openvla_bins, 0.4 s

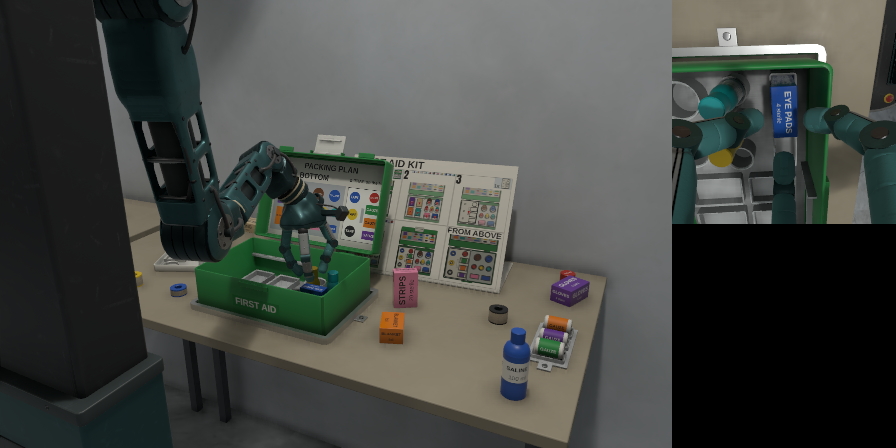R -52 93 1156, 11 97 24, -86 21 -45, 36, tips 0 -27 152, 23 13 153, -23 13 152. Base. Camera 1391, -3 -94 -33

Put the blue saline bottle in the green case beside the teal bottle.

181 116 86 135 184 148 62 128 128 128 128 128 128 128 128 128 128 128 128
